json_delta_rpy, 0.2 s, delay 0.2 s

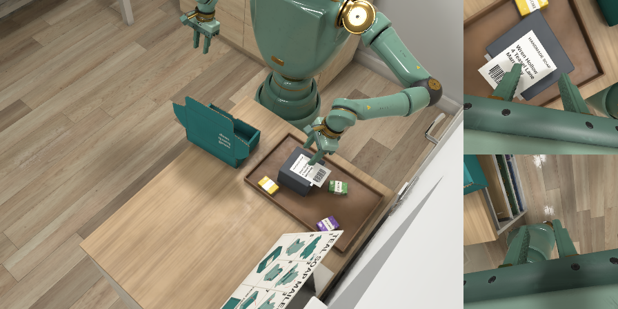R 369 -203 979, 21 0 -98, 0 -100 0, 36. L 463 349 922, 25 -21 -95, -68 -73 -2, 57. Base. Camera 1219 616 2061, -43 -34 -84, -64 77 2

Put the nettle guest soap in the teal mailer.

{"left": {"position": {"x": -9.1, "y": 46.4, "z": -1.4}, "rotation": {"roll": 0.0, "pitch": 0.6, "yaw": -6.2}}}
